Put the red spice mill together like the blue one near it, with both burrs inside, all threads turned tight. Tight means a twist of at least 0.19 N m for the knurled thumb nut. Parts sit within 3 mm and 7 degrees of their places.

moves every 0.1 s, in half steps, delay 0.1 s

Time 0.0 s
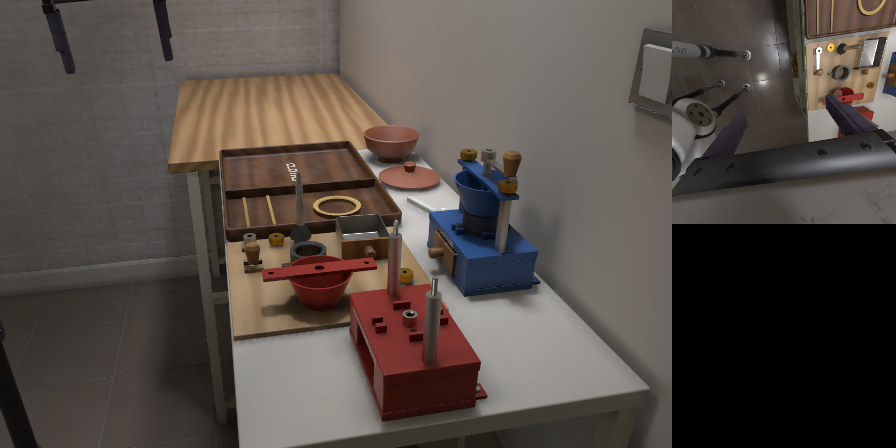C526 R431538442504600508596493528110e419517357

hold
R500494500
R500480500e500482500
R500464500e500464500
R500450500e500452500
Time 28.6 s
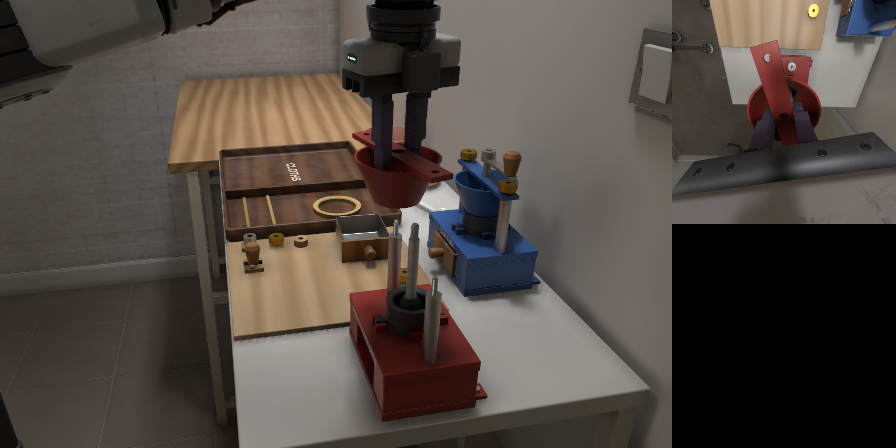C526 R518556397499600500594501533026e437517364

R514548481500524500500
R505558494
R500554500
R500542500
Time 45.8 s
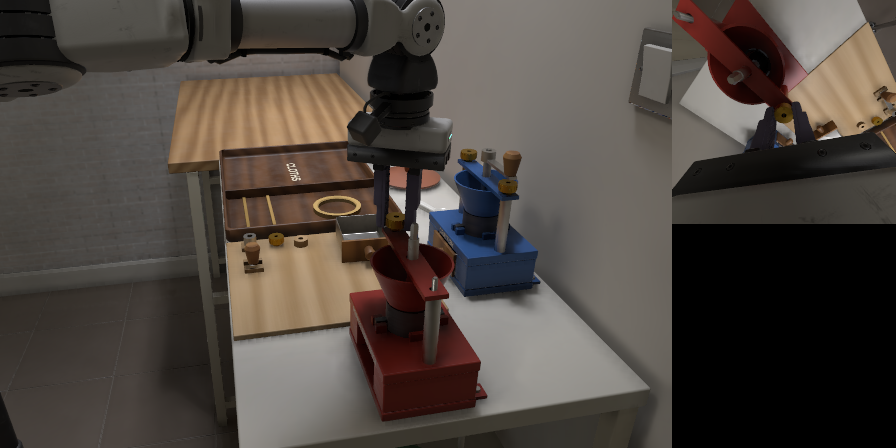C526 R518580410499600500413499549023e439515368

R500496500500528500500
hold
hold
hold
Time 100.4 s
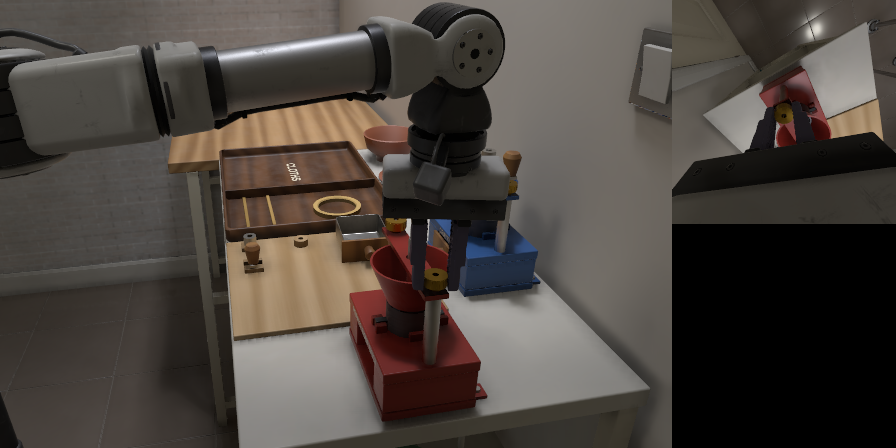C526 R524580376499600500404499527023e437529359

R501500498499606502510
R501500498499570502500
hold
hold
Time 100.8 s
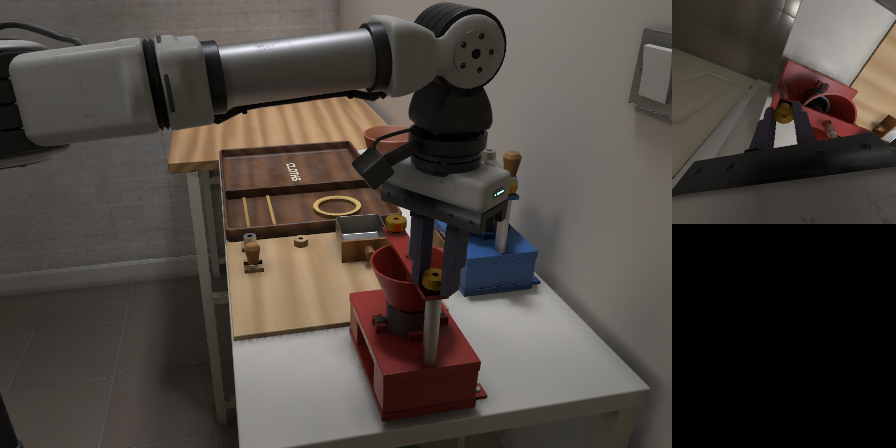C526 R525580376498600500430499571033e437528359

hold
hold
R500500500500454500500
R500500500500410500500
R499502502500388500500
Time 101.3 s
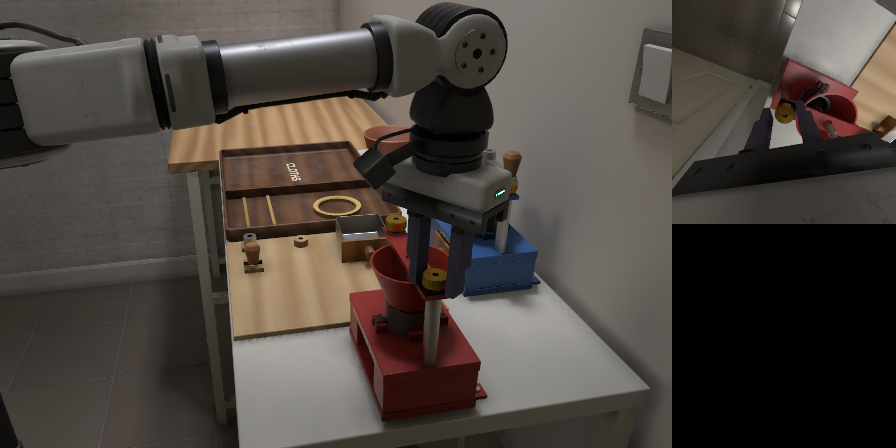C526 R525580376498600500416499555033e437529359

R499500502500388500500
R500500500502386501500
R500500500502386501500
R500502500502386501500
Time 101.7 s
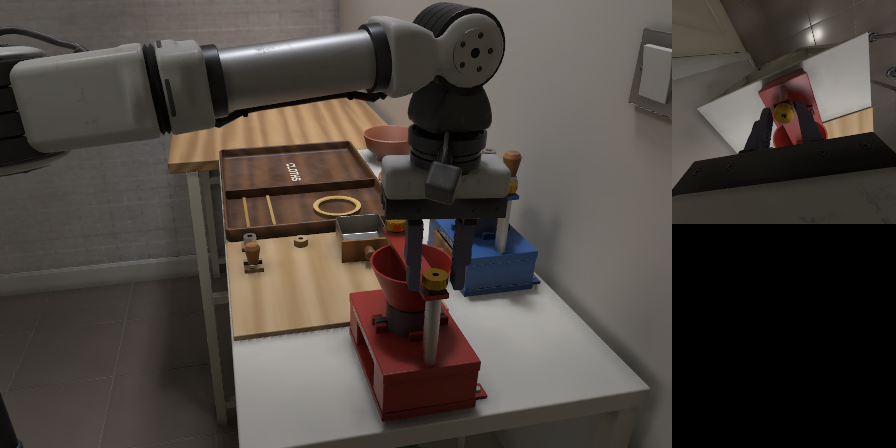C526 R525580376498600500403498477033e437530359

R498500499500386500500
R500500500500386500500
R500500500500386500500
R500500500502386501500
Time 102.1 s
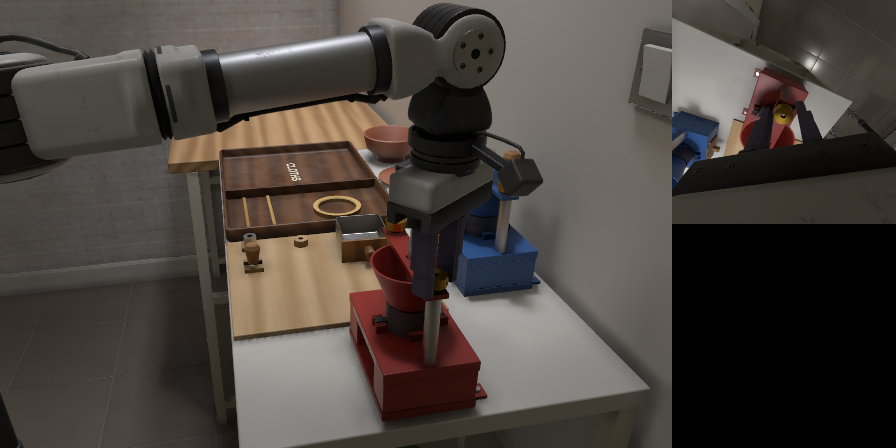C526 R524580376499600500450499414033e437531359

R500500500502386501500
R499500502503386500500
R499500502501386498500
R500500500500386500500
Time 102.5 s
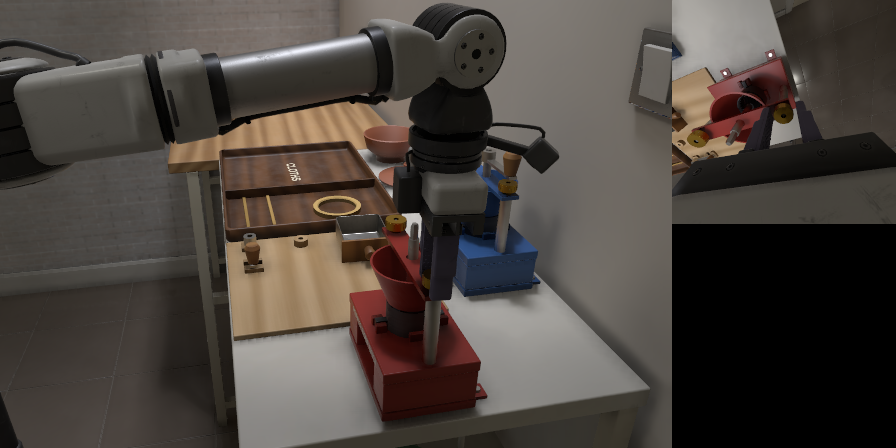C526 R524580376499600500528501404033e437532358

R502500501500386500500
R502500501502386501500
R498500499502386501500
R498500499500386500500
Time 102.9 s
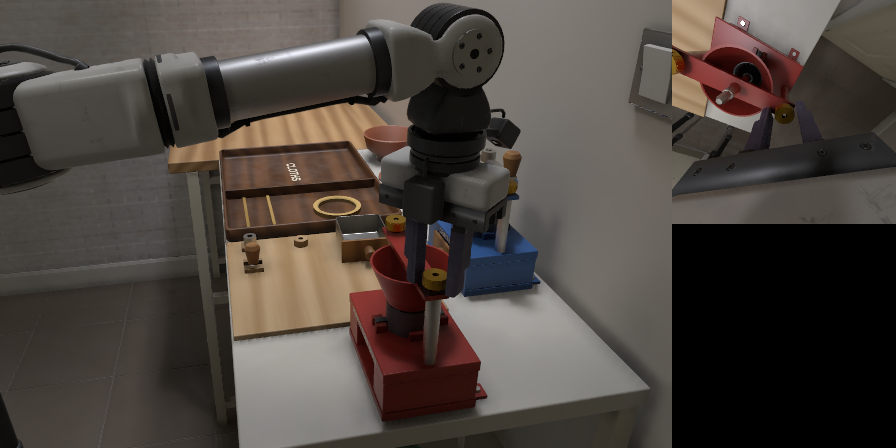C526 R524580377499600500589501455033e437533358

R500502500500386500500
R500500500500388500500
R500500500502388501500
R500500500502386501500
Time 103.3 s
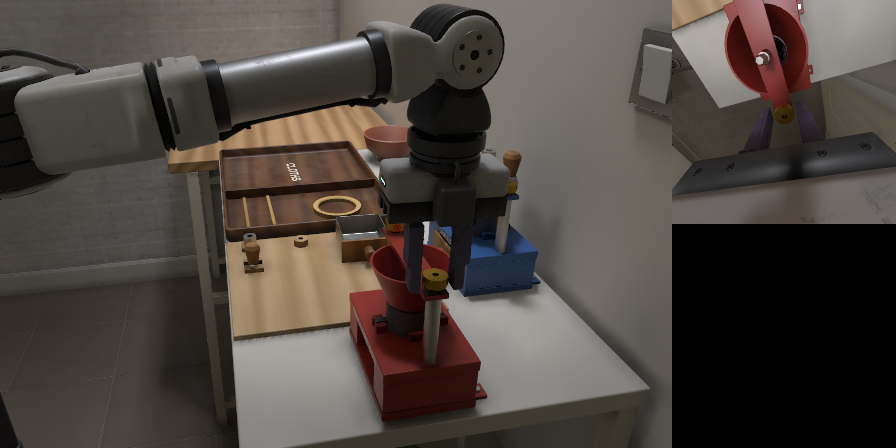C526 R524580376499600500594501533033e437533358

R502500501500386500500
R500500503500386500500
R500500500500394500500
R500500500500430500500
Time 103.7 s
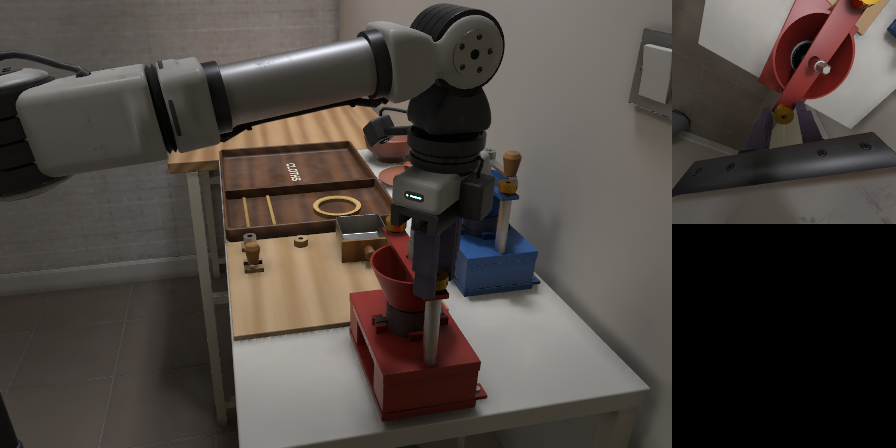C526 R524580377499600500541501591033e437534358

hold
hold
R500500500500500500467
hold
hold
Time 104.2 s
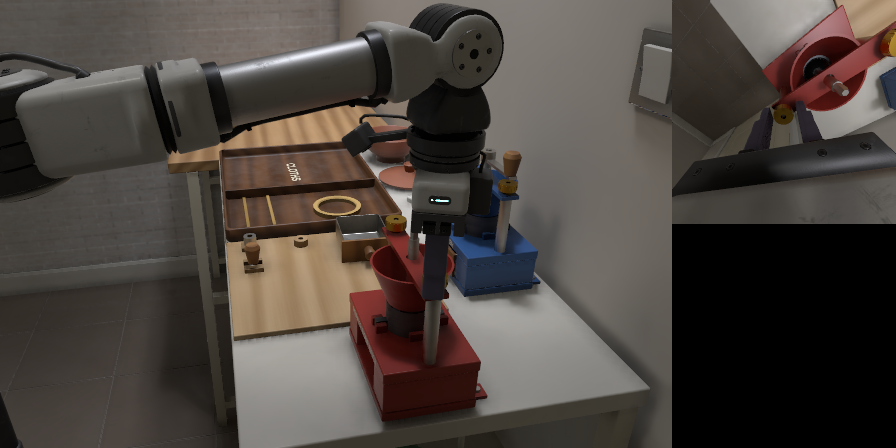C526 R524580377499600500521500598033e437534358

hold
hold
R500500500
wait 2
R500500500500546500500
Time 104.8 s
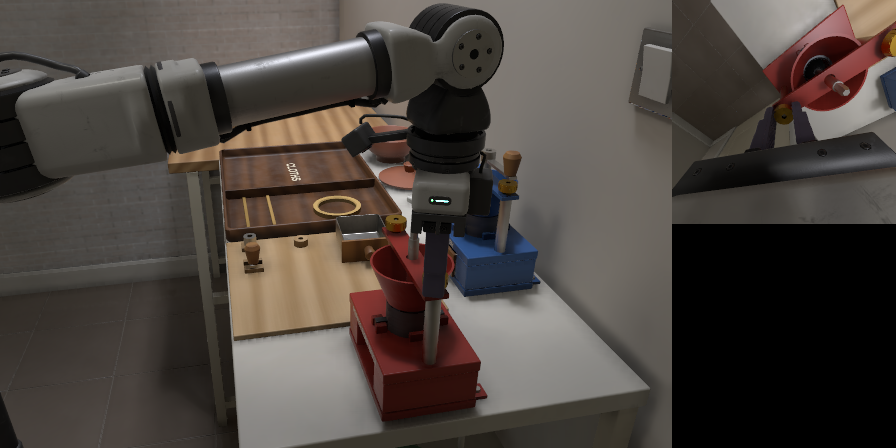C526 R524580377499600500521500598023e437534358

R500500500500590500500e500506500
R500500500500612500500
R500500500500614500500
R500500500500614500500
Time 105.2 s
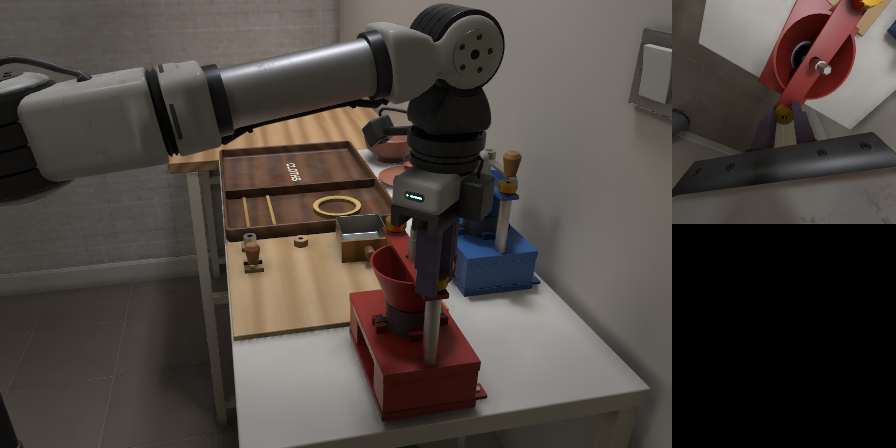C526 R524580377499600500573501568023e438534358

R500500500498614499500
R498500499498614499500
R498500499498614499500
R498500499500614500500
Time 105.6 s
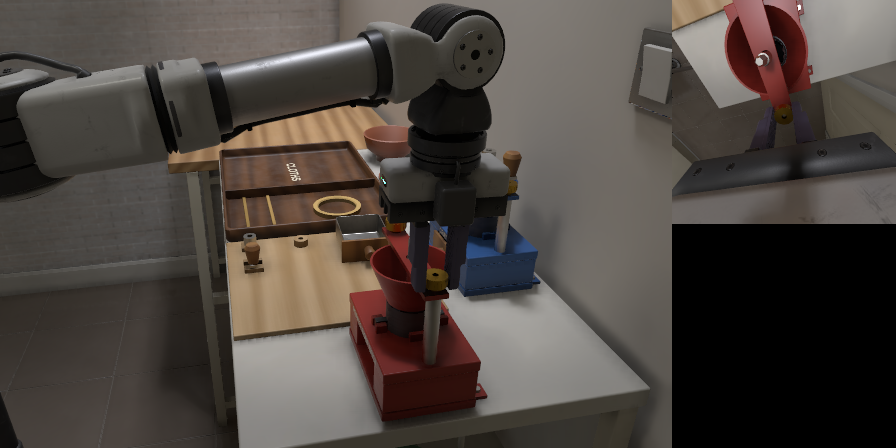C526 R524581377499600500600501494023e437533358

R498500499500614500500
R498500499498614499500
R497498500497614500500
R497498500499614502500
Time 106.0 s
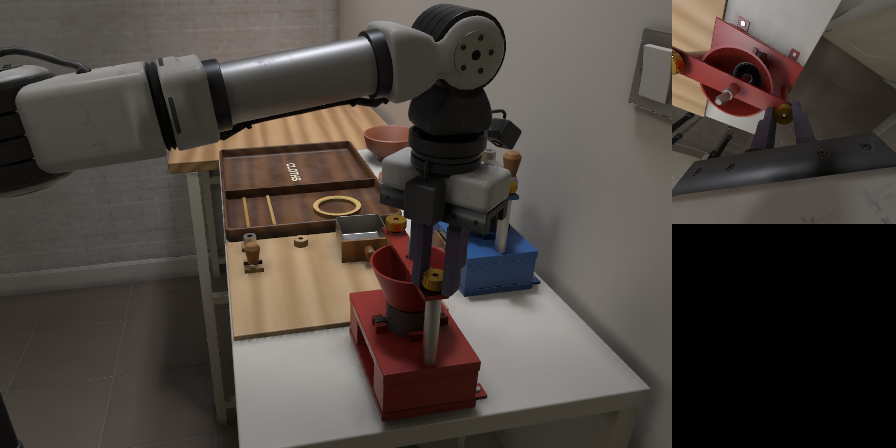C526 R525581377499600500564501423023e437532358

R497498500500614500500
R497498500498614499500
R497498500499614502500
R497498500499614502500
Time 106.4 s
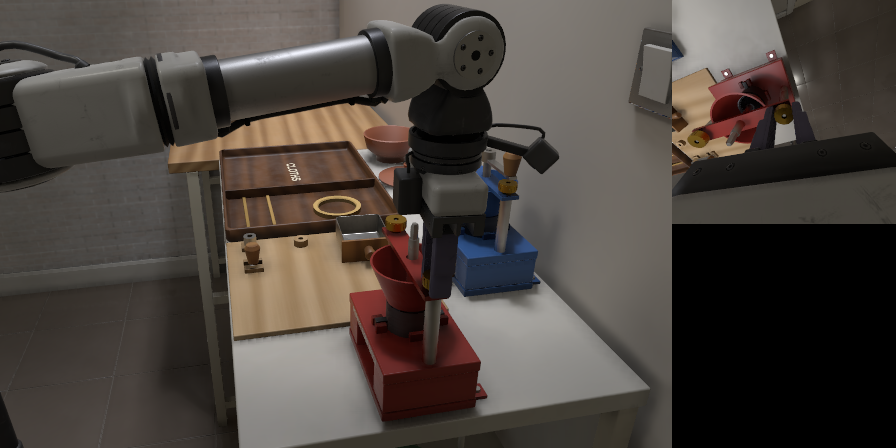C526 R525581376499600500488500401023e437531358

R497498500499614502500
R497498500499614502500
R496498502499614502500e500500500
R497498503499614502500
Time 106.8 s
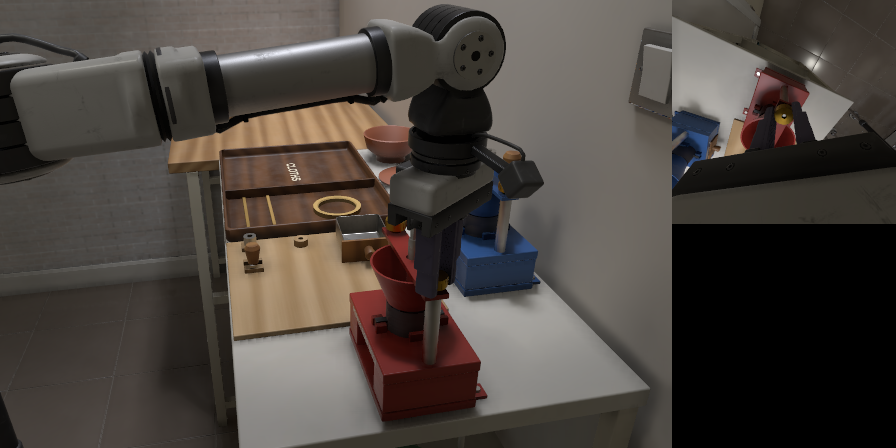C526 R525581376499600501420500440023e437531358

R497498503499614502500
R499498502499612502500
R499498502499612502500
R499498502499614502500
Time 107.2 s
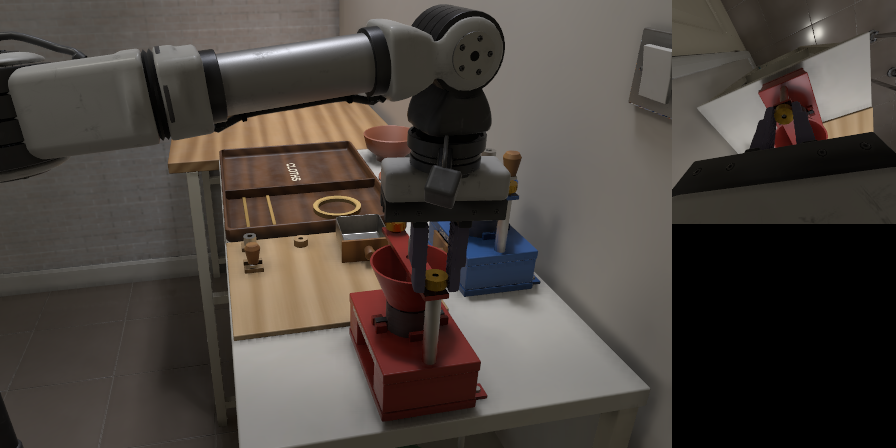C526 R524581376499600500401499517023e437530358

R499498502499608502510
R499498502500568500500
R499498502500526500500
hold
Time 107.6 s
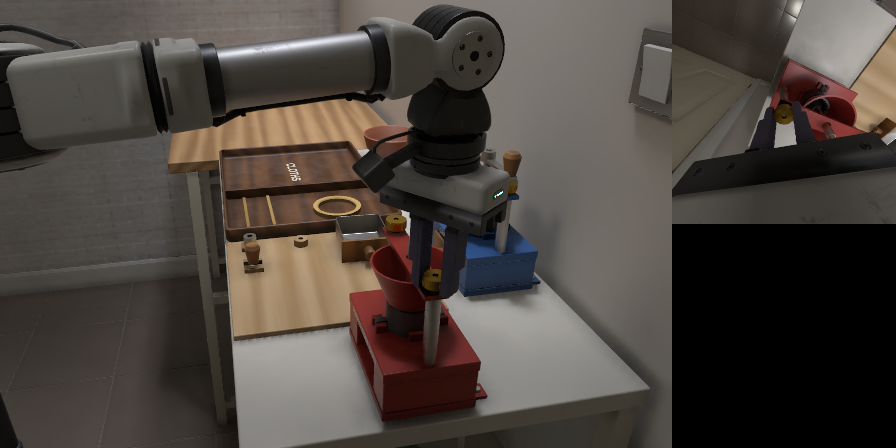C526 R524581377499600501429499570033e436528359

hold
hold
R500500500500456500500
R500500500500410500500
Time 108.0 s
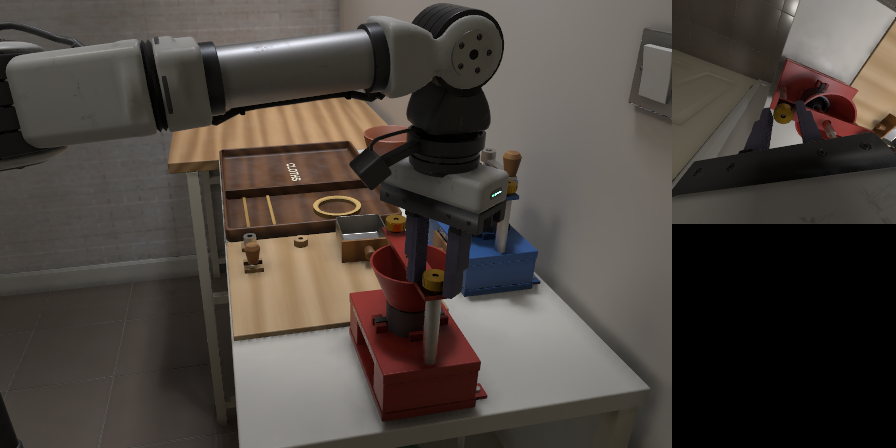C526 R524580377499600500422499563033e437528359

R500500500500388500500
R501500498500386500500
R500500500500386500500
R500500500500386500500
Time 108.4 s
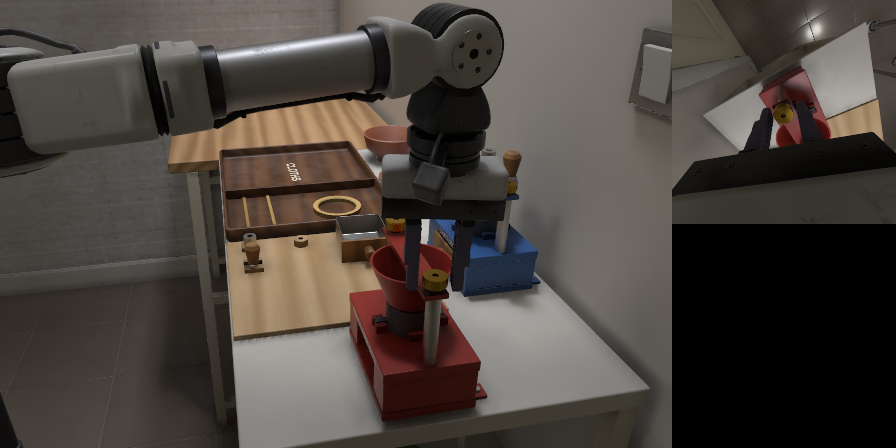C526 R524580377499600500401499487033e437530358

R500500500500386500500
R500500500502386501500
R500500500502386501500
R500500500500386500500
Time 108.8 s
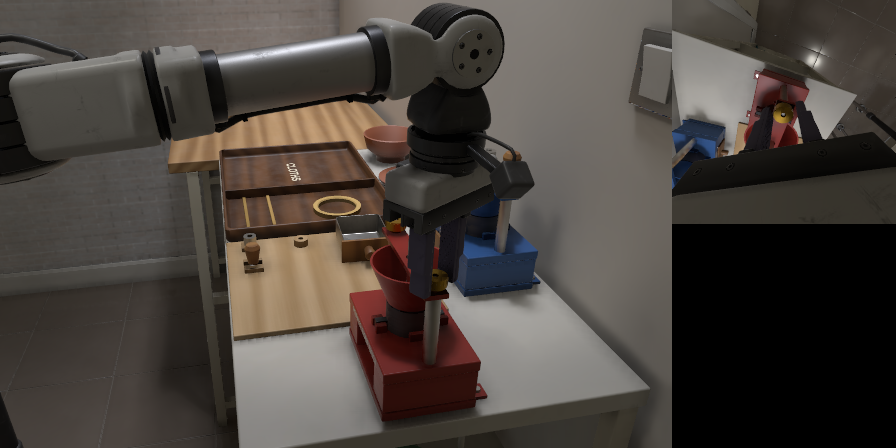C526 R524580377499600501441500419033e437531359

R500500500500386500500
R501500498500386500500
R501500498500386500500
R500502500500386500500
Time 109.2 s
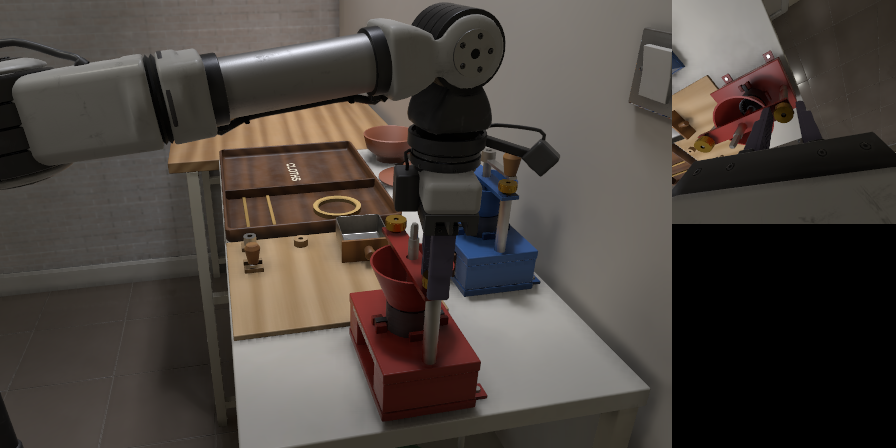C526 R524580376499600500519500402033e437532358

R500500500502386501500
R500500500502386501500
R500500500500386500500
R500500500500386500500
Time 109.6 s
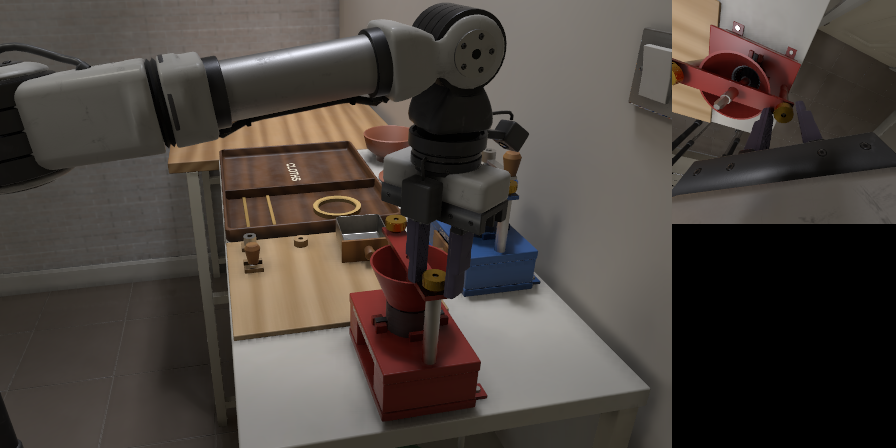C526 R524580376499600500584501446033e437532358

R500500500502386501500
R500500500502386501500
R500500500500386500500
R500500500500386500500
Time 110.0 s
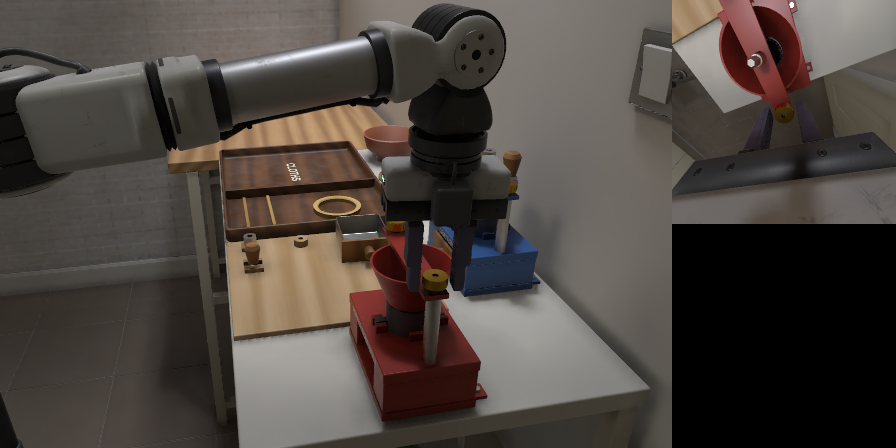C526 R524580376499600500597501525033e437533358

R500500500502386501500
R500500500502386501500
R500500500500386500500
R500500500500394500500
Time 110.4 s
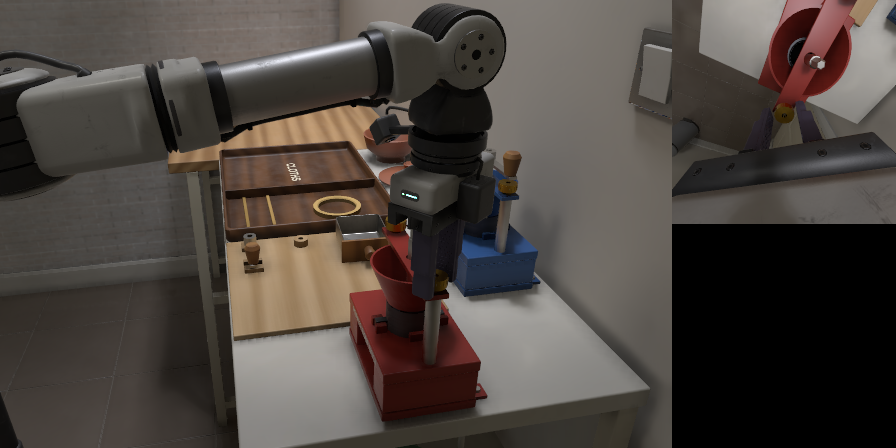C526 R524580376499600500549501587033e437534358

R501500498500432500500
R501500498500472500500
R500500500
R500500500500500500467
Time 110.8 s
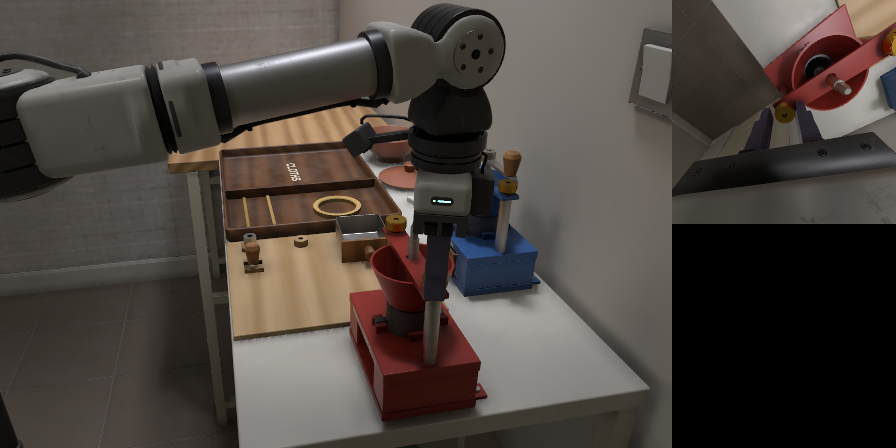C526 R524580376499600500520500598033e438534358

hold
hold
hold
hold
hold
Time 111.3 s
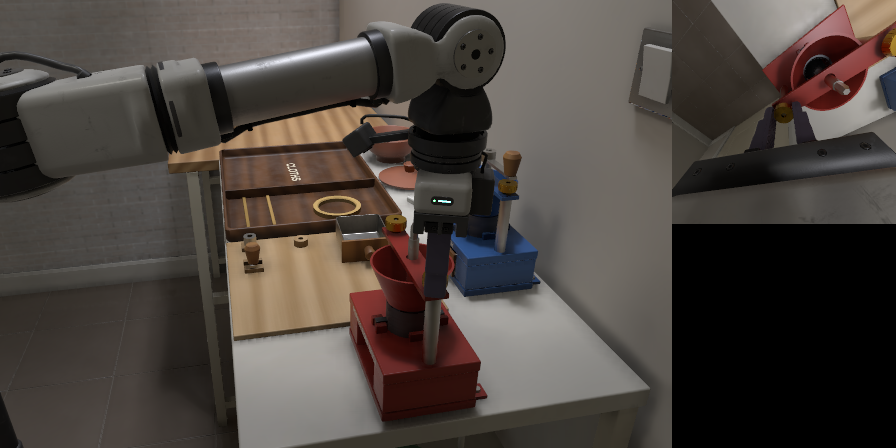C526 R525580376499600500520500598024e438534358

hold
hold
R498500499500546500500
R498500499500590500500e503506500
R498500499500612500500
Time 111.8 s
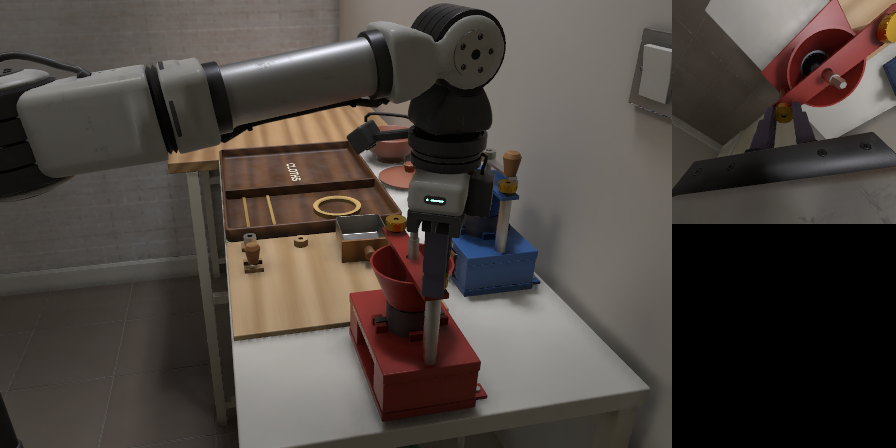C526 R525580376499600500548500588023e438534358

R500500500500614500500
R500500500500614500500
R500500500498614499500
R500500500498614499500
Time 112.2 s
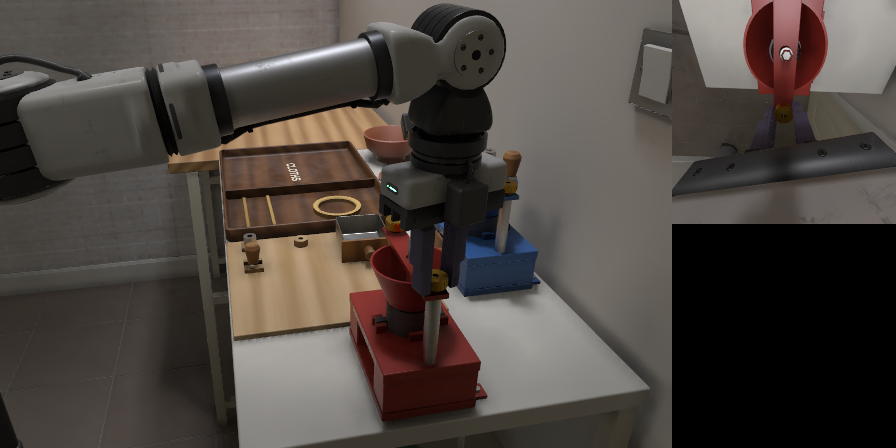C526 R524580376499600500597501525023e438534358

R500500500500614500500
R500500500500614500500
R500500500497614500500
R500500500497614500500
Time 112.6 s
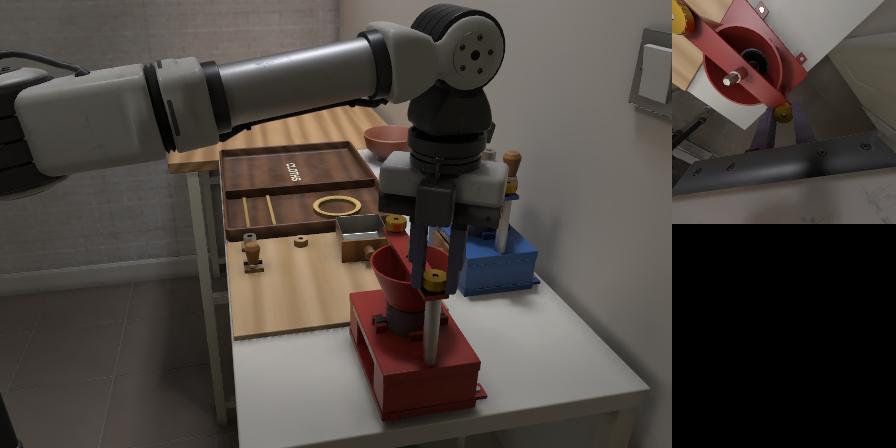C526 R524581376499600500585501447023e437533358

R501500498500614500500
R501500498500614500500
R501500498498614499500
R501500498498614499500
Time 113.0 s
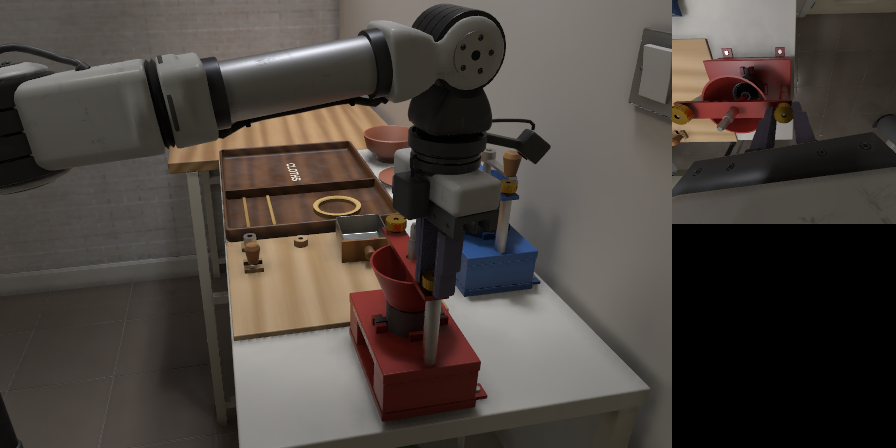C526 R524581376499600500520501402023e437532358

R501500498498614499500
R501500498498614499500
R501500498497614500500
R501500498497614500500
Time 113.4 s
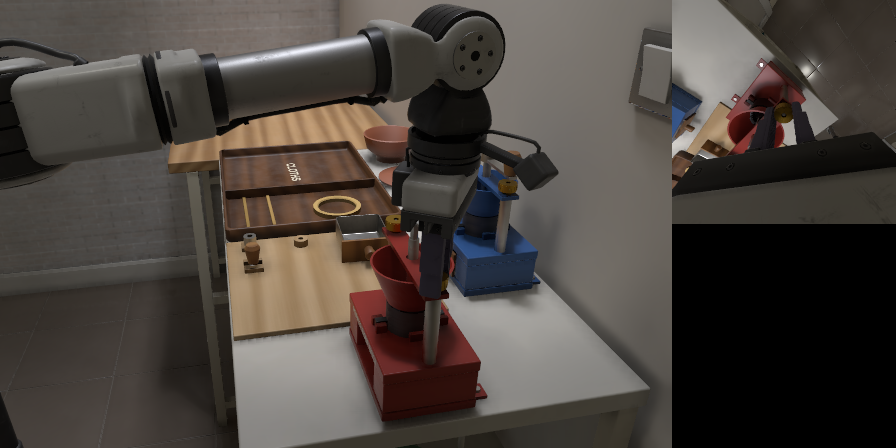C526 R524581377499600501443500418023e437531358

R501500498497614500500
R501500498497614500500
R500500497497614500500e502500501
R500500497497614500500
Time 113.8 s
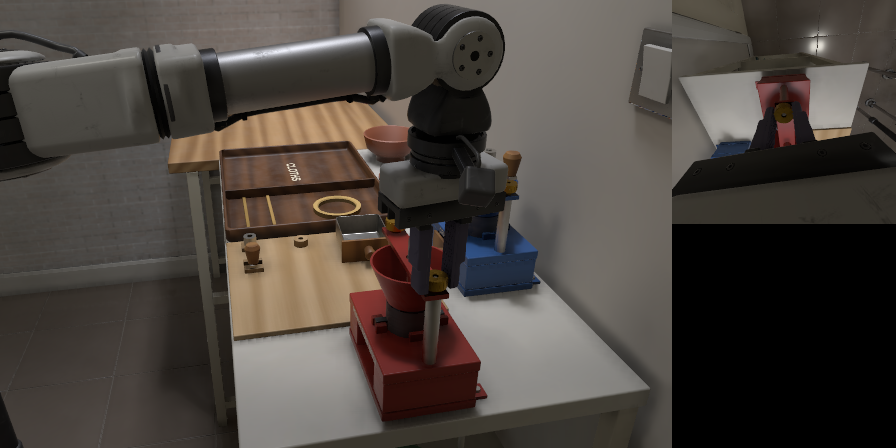C526 R524581377499600500401499485023e437530359

R500500497499616502500
R501500498500618500500
R500500500500610500500
R502500501498570499500
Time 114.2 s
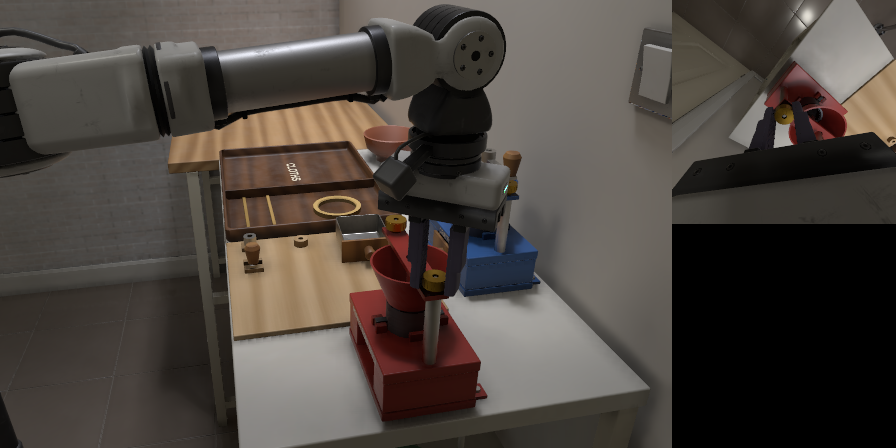C526 R524581376499600500420499560024e437529359

R503500500500530500500
hold
hold
R501500498500520500500
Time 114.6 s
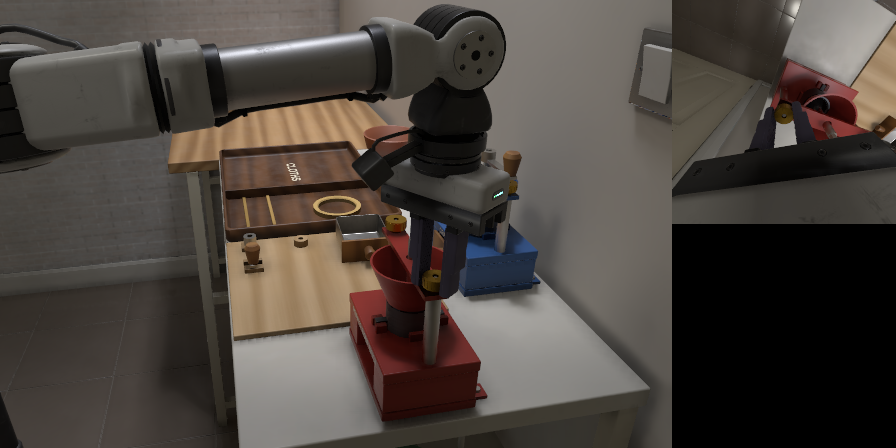C526 R524581376498600500428499569024e437529359

R501500498500536500500
R501500498498530499500
hold
hold
